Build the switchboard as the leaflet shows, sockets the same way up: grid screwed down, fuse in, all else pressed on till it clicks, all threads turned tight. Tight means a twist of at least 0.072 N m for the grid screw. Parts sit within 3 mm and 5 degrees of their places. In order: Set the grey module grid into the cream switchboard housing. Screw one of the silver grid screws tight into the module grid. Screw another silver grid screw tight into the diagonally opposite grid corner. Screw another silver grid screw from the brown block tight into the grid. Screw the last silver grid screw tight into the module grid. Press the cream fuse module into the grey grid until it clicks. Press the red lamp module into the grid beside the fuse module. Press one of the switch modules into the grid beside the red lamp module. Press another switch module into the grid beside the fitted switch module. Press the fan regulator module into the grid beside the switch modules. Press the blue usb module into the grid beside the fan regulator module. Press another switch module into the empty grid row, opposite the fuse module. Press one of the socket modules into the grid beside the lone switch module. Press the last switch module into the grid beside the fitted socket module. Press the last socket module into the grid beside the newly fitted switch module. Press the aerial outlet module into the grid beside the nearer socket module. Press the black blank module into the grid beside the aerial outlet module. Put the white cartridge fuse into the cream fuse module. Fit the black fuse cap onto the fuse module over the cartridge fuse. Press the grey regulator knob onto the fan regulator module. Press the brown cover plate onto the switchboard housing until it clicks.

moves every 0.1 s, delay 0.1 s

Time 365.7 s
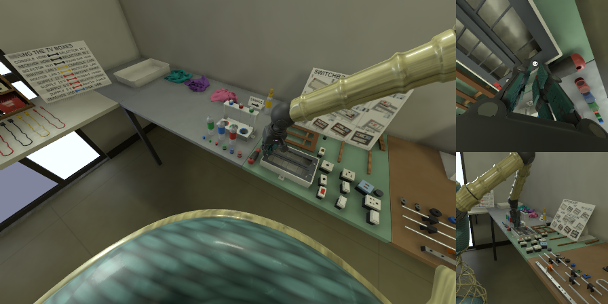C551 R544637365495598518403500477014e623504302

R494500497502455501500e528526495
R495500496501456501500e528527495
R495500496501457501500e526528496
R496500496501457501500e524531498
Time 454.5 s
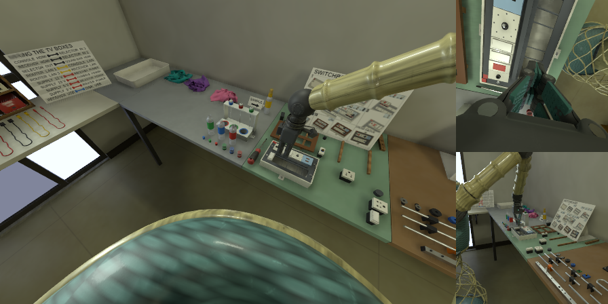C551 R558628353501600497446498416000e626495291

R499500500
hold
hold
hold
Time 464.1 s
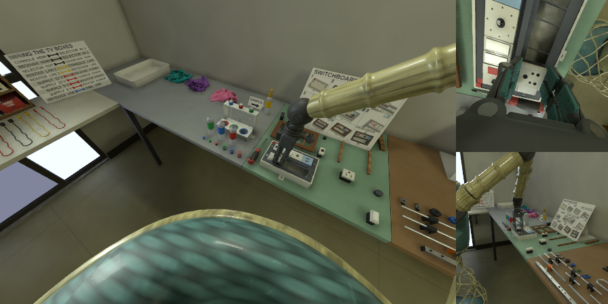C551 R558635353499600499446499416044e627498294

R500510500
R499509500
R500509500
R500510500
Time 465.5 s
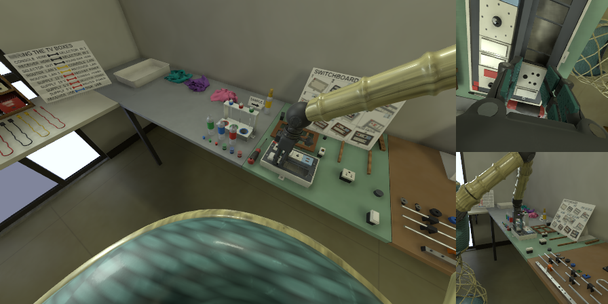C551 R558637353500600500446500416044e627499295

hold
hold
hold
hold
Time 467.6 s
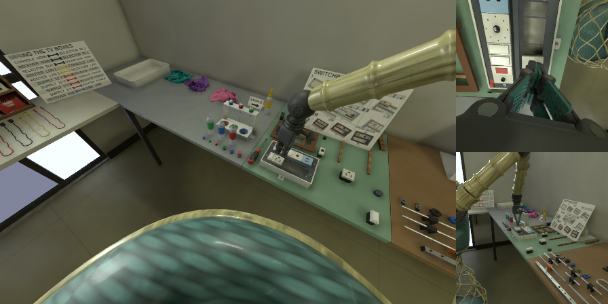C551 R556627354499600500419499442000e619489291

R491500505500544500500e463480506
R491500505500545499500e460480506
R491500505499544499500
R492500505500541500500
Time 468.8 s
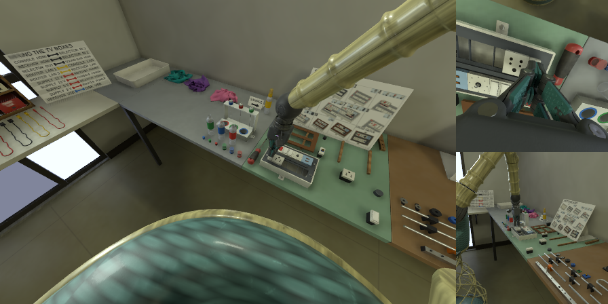C551 R550632359501600500416501554000e588478298

hold
hold
R500504500
R500509500
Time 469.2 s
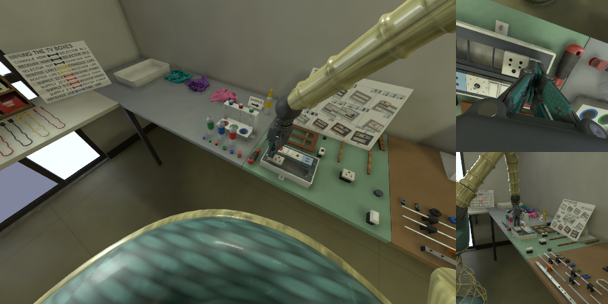C551 R550633358501600500416500554000e588478299

R500510501
R500508501
R500507500
R500509499
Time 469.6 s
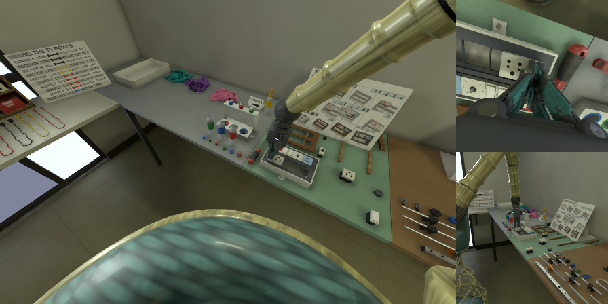C551 R550636359501600500416501554000e587480301

R500510499
hold
R500511499
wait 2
R500505500
R500500499
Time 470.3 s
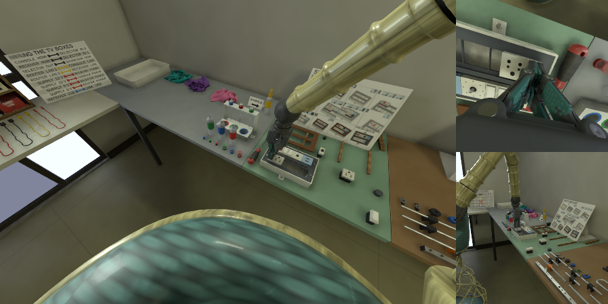C551 R550636359501600500416500554000e587480301

R500495499e505499497
R500491499
R500487500
R499487500
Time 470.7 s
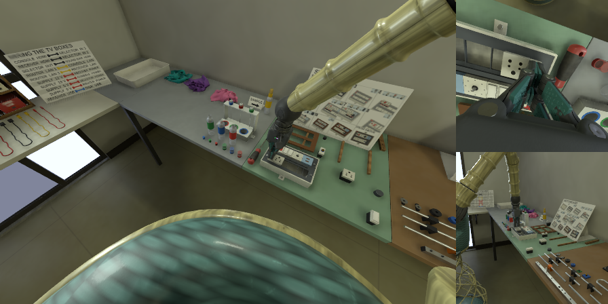C551 R550633358501600500416501554000e588478298

R499491500
R500497500
hold
hold
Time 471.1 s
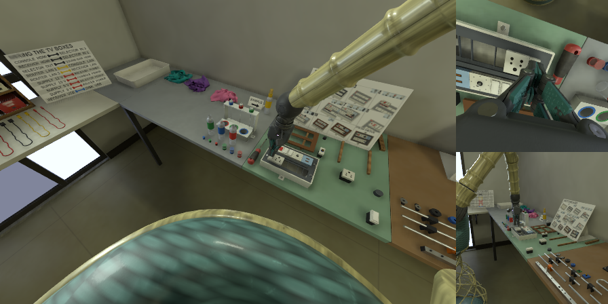C551 R550630359501600500416501554000e589477297

hold
hold
R500495500500500500540
R502490498500501500540
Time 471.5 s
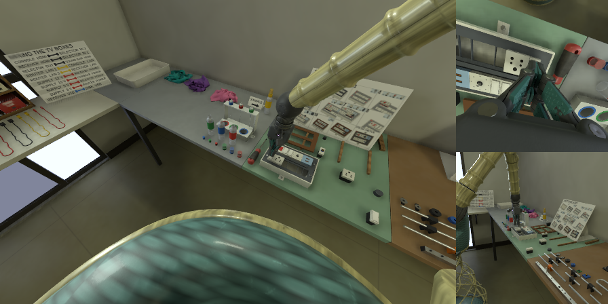C551 R550630358501600500416501554000e589477296

R508490493500504500540
R517494486500509500540
R528499478500515500540e508490480
R537501470500520500540e510488476
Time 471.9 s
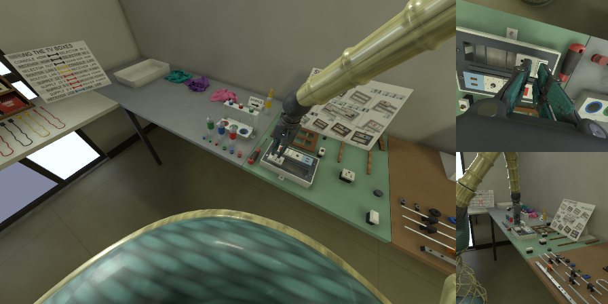C551 R557627353500600500424500564039e592473290

R544502464500523500517e509486473
R547502462500525500500e506486473
R548503462499526499500e506487474
R548503462499525499500
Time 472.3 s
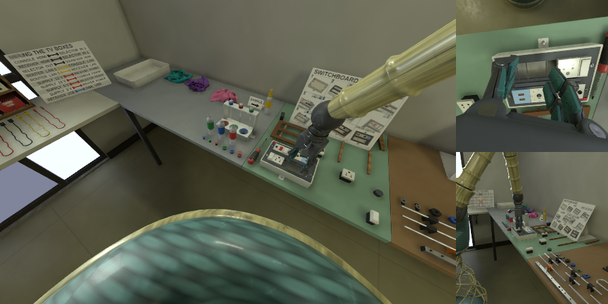C551 R577628337500600500452500588056e596467278

R548503461500525499500
R549502461500526499500
R548502461499526499500e510494477
R548503462499525499500e513496477
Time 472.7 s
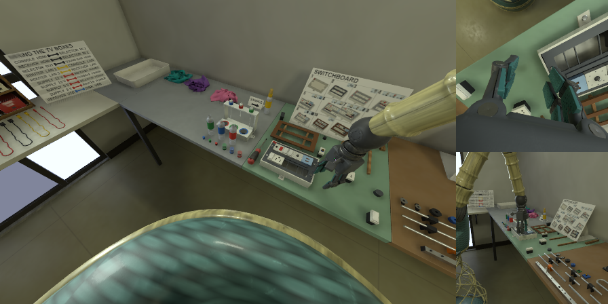C551 R597629320500600500488500599056e601464267

R549503462499525499500
R549503461499526499500
R549502461499526499500
R548502462499525499500e512499481
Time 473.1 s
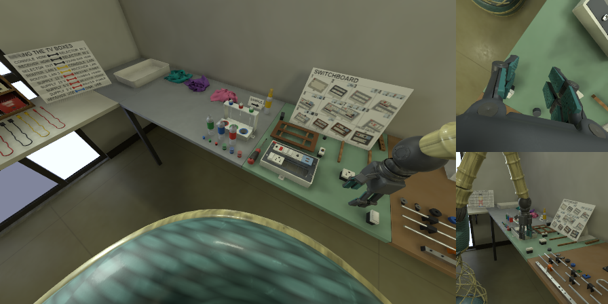C551 R618631303499600500526500597056e607463256

R543502466499522499500e511500483
R536503472499519498500e509501488
R525506481499513498500e506503498
R515509490499508499500e505505508
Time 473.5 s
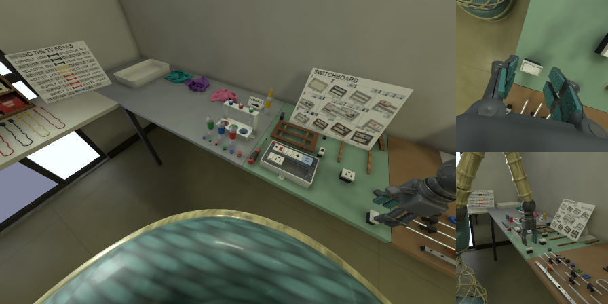C551 R633632291500600500551500586056e613464249

R507511496
R502511499
R500507500500500499500
hold
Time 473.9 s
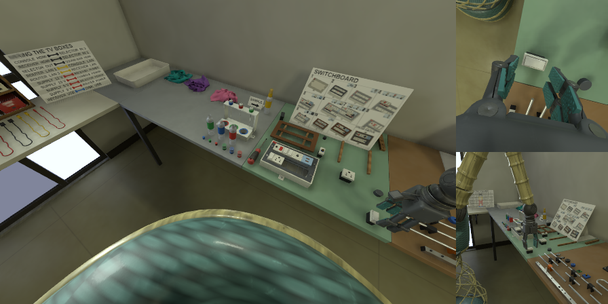C551 R635637290500600499554501584056e615466253

hold
hold
R500503500
R500506500
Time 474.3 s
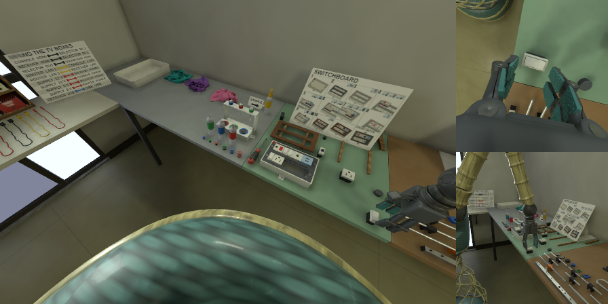C551 R635637290500600499554500584056e615466255

R500508500
R499508500
R499505500
hold
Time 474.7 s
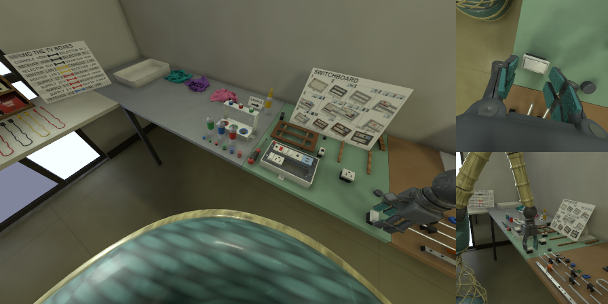C551 R635640289500600499554501584056e616468258

hold
hold
R500500500500499500460
R500500500500499500460
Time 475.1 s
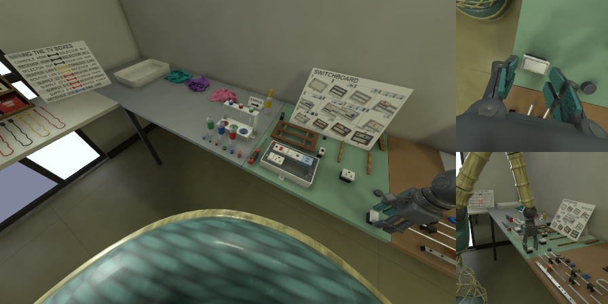C551 R635640290500600499554501584056e616468258

R500500500500500500460
R499499500500501500460
R499499500500500500490
R500500500500500500490
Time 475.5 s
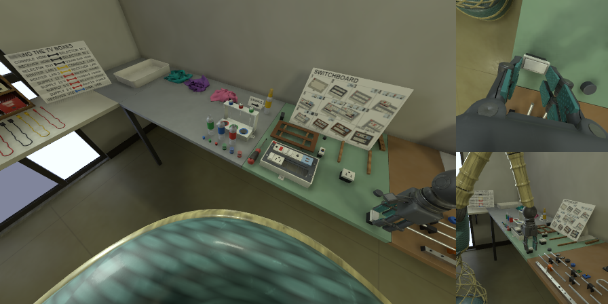C551 R635640290500600499554501584044e616468258

R500500500500500500490
hold
R499496500
R499491500
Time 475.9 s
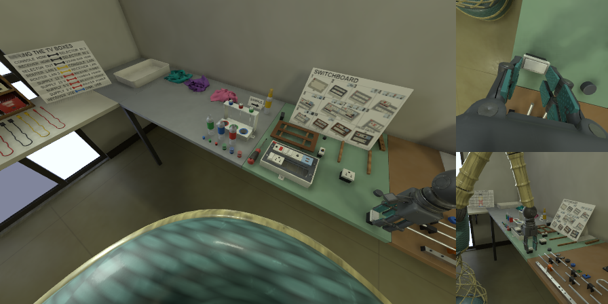C551 R635640289500600499554501584044e616468257

R495488503
R488489509
R479491518
R469492527e477494518
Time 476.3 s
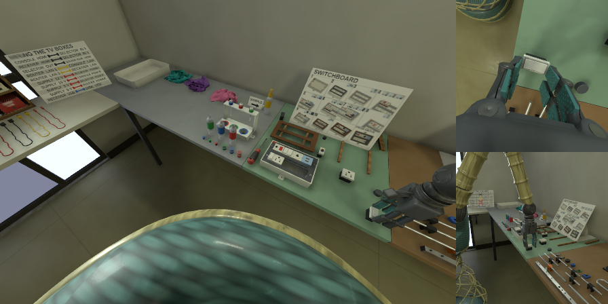C551 R630636294500600499554501584044e610465257

R461492532499500499500e471494522
R457491536e469495523
R455491537e468496521
R455491538500500501500e469497519
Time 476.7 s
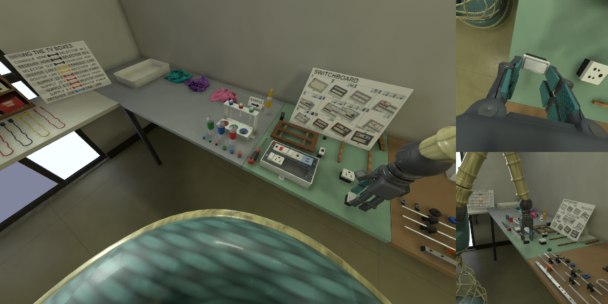C551 R613632308502600497554501584044e595462268

R455491538499500501500e470498517
R455490538e471498516
R455490538500500500500e471499516
R454491538500500500500e472500515
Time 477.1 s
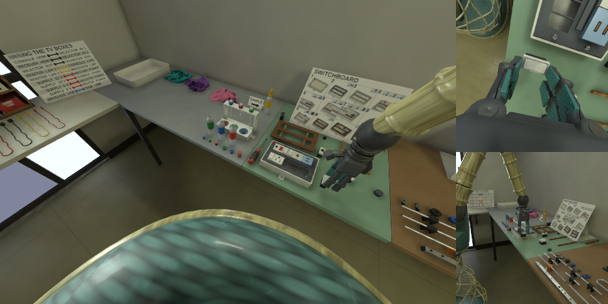C551 R594628325503600496554502584044e580462276

R455491538
R456491537499500501500
R459491534
R465493529
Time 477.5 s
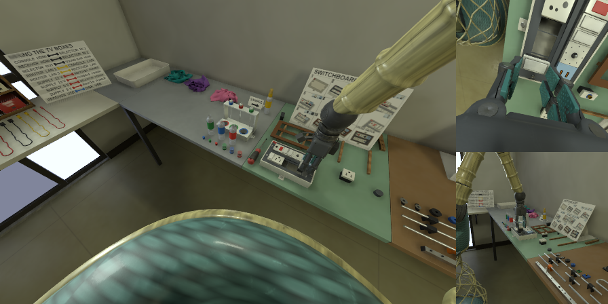C551 R575624340503600494554503584044e567463283

R475497521e488504510
R486504513500500500500e495506511
R493510507
R498511503
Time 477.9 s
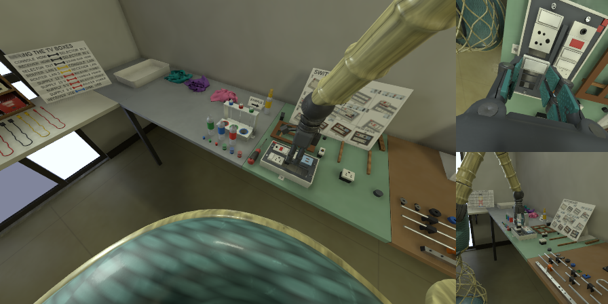C551 R567626347503600494554503584044e562465288

R500507501
R500503499
hold
R500500500
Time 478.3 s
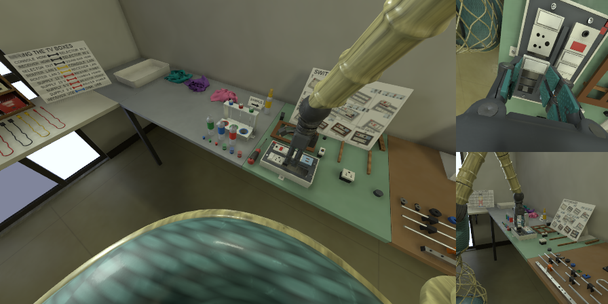C551 R567628347503600494554503584044e562466289

hold
R500502500
R500506501501499500500
R500508501
R500507500
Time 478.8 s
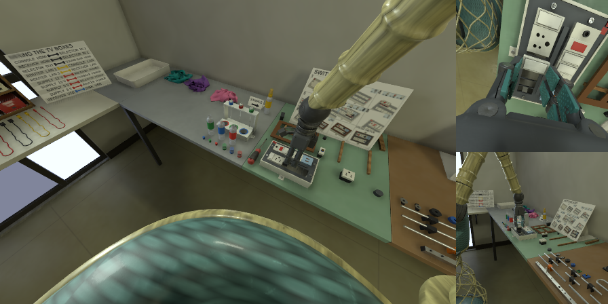C551 R567630347503600495553502585044e563467291

R500505500
R500503501
R499502502
R499501502
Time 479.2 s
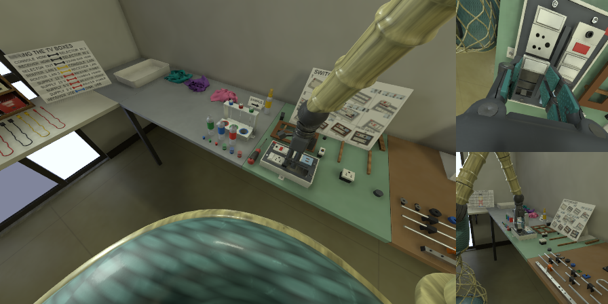C551 R568632347503600495553502585044e562468293

R499501502
R500501501
R500502500502500500500
R501504499503500501500
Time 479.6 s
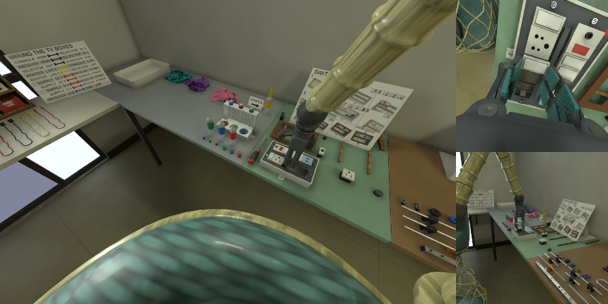C551 R567632348503600495553503585044e562469293

R501503499503500501500
hold
hold
R500504500501500501500
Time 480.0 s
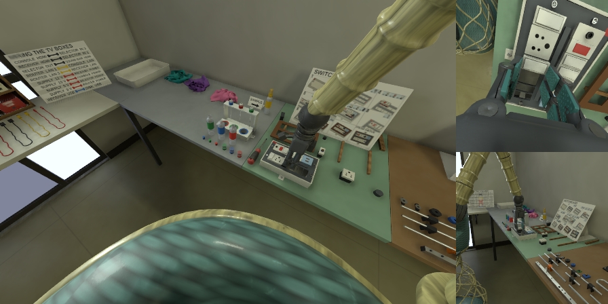C551 R567633347502600498553501585044e564469293

R501508500502500501500
R501511500
R500511500
R500510501
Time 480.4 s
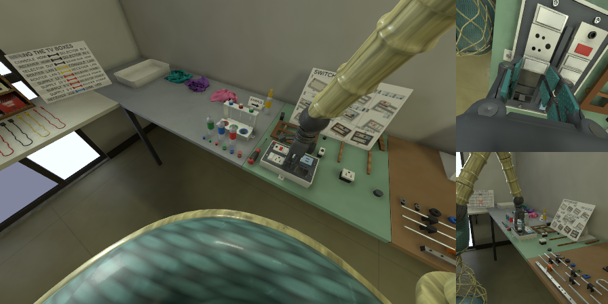C551 R568636347501600500553499585044e566470295

R500511500
R500508500
R500507500500500500500
hold
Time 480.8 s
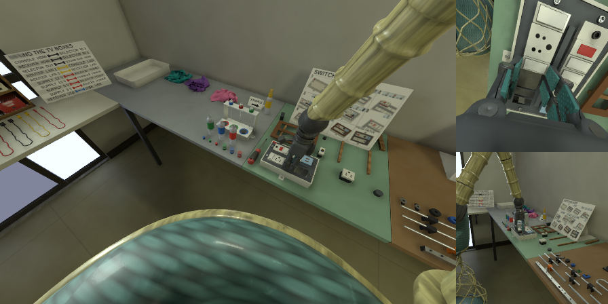C551 R568637347500600500553500585044e567471296

hold
R500503500
R500500500
R500499500
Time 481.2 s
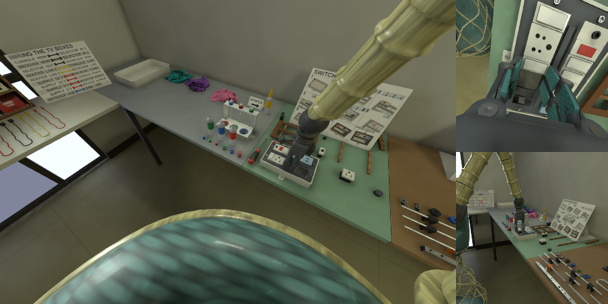C551 R568637347500600500553500585044e566471295

hold
hold
R500499500500500500512
hold
